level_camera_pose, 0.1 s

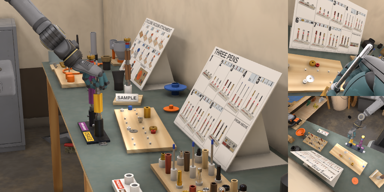R -145 400 1456, 17 95 28, 89 -3 -45, 5, tips 15 25 91, 15 49 92, 6 37 57. Base. Camera 1339, 0 28 96, 100 1 0
R464600614517595528589497455005t500500500i500500500m500500500 B500500500

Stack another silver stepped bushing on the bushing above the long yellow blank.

R464600614517595528589497455003t500501500i500499500
